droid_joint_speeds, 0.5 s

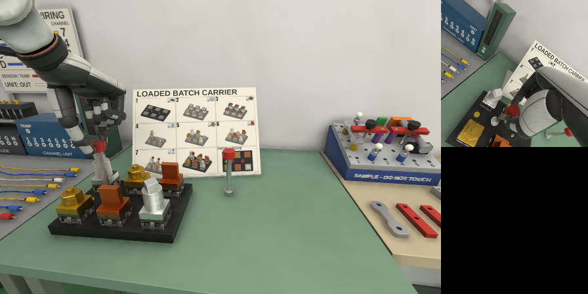R joints 17 -13 114 4 53 -43, 545 -78 1007, 1 0 -100, 100 6 1, 11, tips 21 45 176, 22 92 178, 9 64 89, -14 61 80, -31 60 72. Torso joints 361. Base. Camera 160 -420 1180, 91 13 -40, 14 -99 -1

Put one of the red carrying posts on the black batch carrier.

[0.00, 0.00, 0.01, 0.01, -0.02, 0.00, 1.00, 0.000, 0.000, 0.000, 0.000, 0.000, 0.000, 0.000, 0.000, 0.000, 0.000, 0.000, 0.000, 0.000, 0.000, 0.000, 0.000, 0.000, 0.000, 0.000]
